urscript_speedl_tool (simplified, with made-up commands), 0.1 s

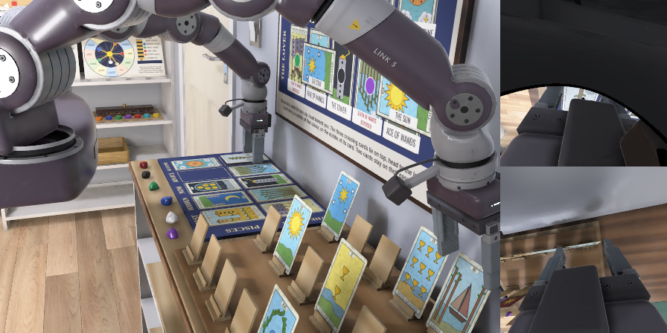R 292 334 587, 24 97 9, 33 0 -94, 76. L 16 450 1355, -1 100 -1, 32 0 -95, 70. Base. Camera 481, 1 34 94, 100 -2 0

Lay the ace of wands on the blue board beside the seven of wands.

right: speedl(in_tool([-0.004, -0.007, 0.052, 0.00, 0.00, 0.00]), a=5)
right: rq_move(50)
left: speedl(in_tool([0.000, 0.000, 0.000, 0.00, 0.00, 0.00]), a=5)
left: rq_move(69)
set_base([0.000, 0.000, 0.00])
